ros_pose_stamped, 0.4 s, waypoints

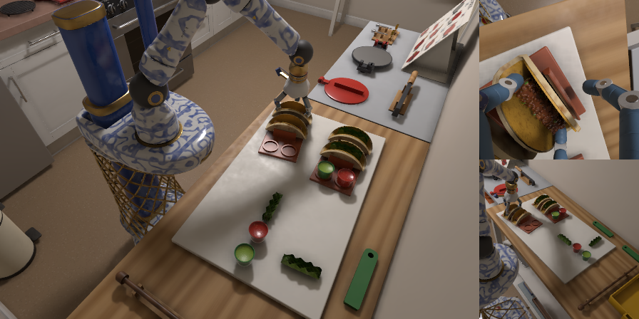R 384 377 58, -4 20 -98, 73 67 11, 86, tips 0 -58 146, 36 21 146, -45 29 147. Base. Camera 715 -507 785, -36 56 -74, 84 55 1
pose: {position: {x: 0.3842, y: 0.3774, z: 0.0578}, orientation: {x: -0.398, y: -0.912, z: -0.085, w: 0.059}}
gripper: {position: 0.0862}
thumb: {thumb_x: 0.0000, thumb_y: -0.0578, thumb_z: 0.1464}
index: {index_x: 0.0359, index_y: 0.0210, index_z: 0.1460}
middle: {middle_x: -0.0454, middle_y: 0.0291, middle_z: 0.1465}
base: {forward: 0.0000, left: 0.0000, turn_left: 0.000}

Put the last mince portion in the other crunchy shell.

pose: {position: {x: 0.3846, y: 0.3779, z: 0.0580}, orientation: {x: -0.397, y: -0.912, z: -0.086, w: 0.059}}
gripper: {position: 0.0888}
thumb: {thumb_x: 0.0000, thumb_y: -0.0588, thumb_z: 0.1464}
index: {index_x: 0.0374, index_y: 0.0220, index_z: 0.1460}
middle: {middle_x: -0.0460, middle_y: 0.0292, middle_z: 0.1470}
base: {forward: -0.0001, left: 0.0001, turn_left: 0.000}
